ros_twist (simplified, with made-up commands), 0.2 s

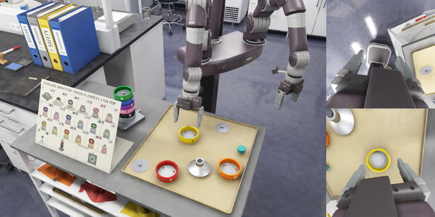R 310 -417 91, 13 -18 -97, -79 -61 1, 94. L 450 35 107, 0 0 -100, 0 -100 0, 94. Base. Camera 1050 -918 877, -70 36 -62, 49 87 -4

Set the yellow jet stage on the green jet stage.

right_twist: {linear: {x: 0.038, y: 0.014, z: -0.099}, angular: {x: 0.00, y: -0.03, z: 0.06}}
right_gripper: {position: 0.094}
left_twist: {linear: {x: 0.000, y: 0.000, z: 0.000}, angular: {x: 0.00, y: 0.00, z: 0.00}}
left_gripper: {position: 0.094}
cmd_vel: {linear: {x: 0.000, y: 0.000}, angular: {z: 0.00}}
